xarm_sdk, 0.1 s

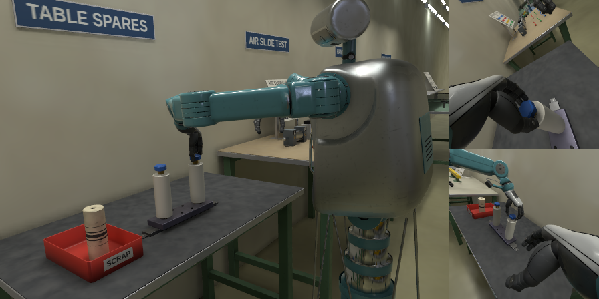R 393 -72 291, -18 38 -91, 92 40 -1, 72, tips 15 3 124, 21 90 126, 4 90 125. L 577 163 215, 0 1 -100, -41 91 1, 43, tips 16 -18 125, 21 -76 126, 4 -75 126. Camera -267 1068 472, 60 -77 -19, -79 -61 -5
right.set_servo_cartesian([392.6, -72.4, 290.7, -179.5, -25.0, 113.5])
right.set_gripper_position(640)
right.move_thumb(15.3, 3.1, 124.4)
right.move_index(21.3, 90.5, 125.6)
right.move_middle(3.7, 90.2, 125.4)
left.set_servo_cartesian([577.2, 162.9, 214.8, 179.5, 0.3, -155.7])
left.set_gripper_position(378)
left.move_thumb(15.8, -18.0, 124.8)
left.move_index(21.2, -75.9, 125.8)
left.move_middle(4.0, -75.4, 125.7)

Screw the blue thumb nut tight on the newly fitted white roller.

right.set_servo_cartesian([392.8, -72.4, 290.6, -179.5, -25.0, 113.5])
right.set_gripper_position(642)
right.move_thumb(15.4, 3.3, 124.4)
right.move_index(21.4, 90.5, 125.6)
right.move_middle(3.7, 90.3, 125.4)
left.set_servo_cartesian([577.3, 161.5, 215.8, 179.9, 0.0, -134.8])
left.set_gripper_position(418)
left.move_thumb(15.9, -15.1, 124.8)
left.move_index(21.2, -77.6, 125.7)
left.move_middle(4.0, -78.2, 125.6)
